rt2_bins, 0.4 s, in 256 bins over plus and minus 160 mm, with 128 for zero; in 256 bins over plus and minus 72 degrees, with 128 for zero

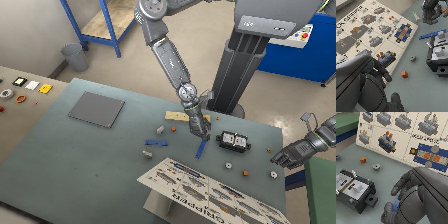R 515 -101 47, -18 60 -78, 98 12 -14, 7, tips 14 25 91, 15 53 92, 5 37 62, -8 34 56, -18 33 50. L 564 131 80, 12 -18 -98, -68 70 -22, 13, tips 14 -21 91, 14 -58 91, 5 -37 63, -8 -34 55, -18 -33 50. Base. Camera 855 -162 677, -52 -17 -84, -30 95 -1

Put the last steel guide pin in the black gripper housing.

0 120 103 128 113 129 132 233 128 128 128 128 128 128 128 128 128 128 128 128 128 128 128 128 128 128 128 128 128 213 128 128 128 128 128 128 128 128 128 128 128 128 128 128 128 128 128 128
